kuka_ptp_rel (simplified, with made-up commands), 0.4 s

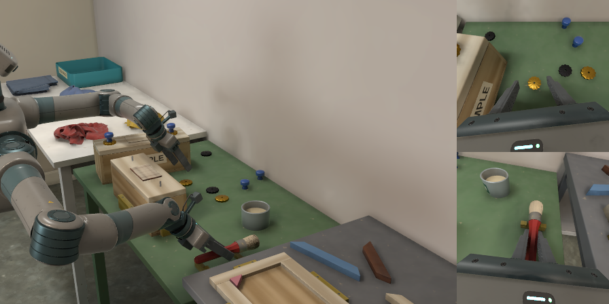R joints 88 89 -105 123 -134 39 50, 580 -497 41, 71 6 -70, 8 -100 0, 22. L joints 83 22 -84 110 53 -101 -82, 665 73 86, 52 14 -84, 28 -96 1, 75. Torso joints 567. Base. Camera 1 -1757 912, 39 84 -37, 90 -43 -2

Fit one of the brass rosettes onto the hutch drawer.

R: PTP_REL {A1 -1.17, A2 -0.43, A3 -0.45, A4 -0.41, A5 -2.13, A6 -0.97, A7 1.70}
R: GRIP(0.3)
L: PTP_REL {A1 -0.77, A2 -0.61, A3 -0.97, A4 -0.82, A5 -0.83, A6 0.13, A7 0.16}
